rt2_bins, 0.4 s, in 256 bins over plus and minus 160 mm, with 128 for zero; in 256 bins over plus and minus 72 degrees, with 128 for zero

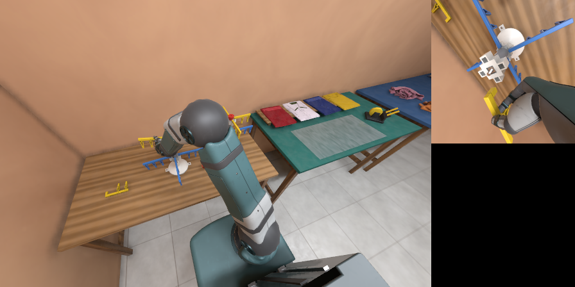R 644 268 311, 93 36 1, -3 12 -99, 2, tips 16 35 124, 16 58 125, 7 44 63. Base. Head -20 48. Camera 15 146 881, 63 -23 -74, -34 -94 0

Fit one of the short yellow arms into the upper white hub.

0 127 129 119 128 128 128 255 128 120 131 126 135 131 128 129 128 128 128 128 128 128
